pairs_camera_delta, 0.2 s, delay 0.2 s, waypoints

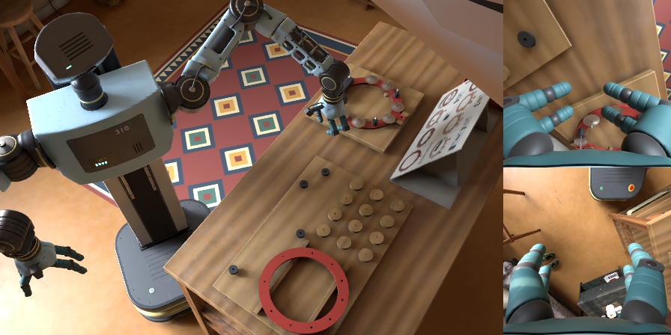R -473 256 1134, 7 58 81, 91 -36 18, 112, tips 19 -66 131, 19 66 131, -19 66 131, -19 -66 131. L 248 -128 1504, 8 58 81, -39 -73 56, 38, tips 19 27 111, 19 -27 111, -19 -27 111, -19 27 111. Base. Camera 1248, -7 -58 -81

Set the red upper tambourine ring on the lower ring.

R: position x=+1 y=+0 z=+0 rotation rx=+0.0 ry=+0.0 rz=-0.1 thumb thumb_x=+0 thumb_y=+0 thumb_z=+0 ring ring_x=+0 ring_y=+0 ring_z=+0 | L: position x=-40 y=+99 z=-68 rotation rx=+0.2 ry=+7.4 rz=+11.1 grip=+1 thumb thumb_x=+0 thumb_y=+0 thumb_z=+0 index index_x=+0 index_y=+0 index_z=+0 middle middle_x=+0 middle_y=-1 middle_z=+0 ring ring_x=+0 ring_y=+0 ring_z=+0 | base forward=+0 left=+0 turn_left=+0.0
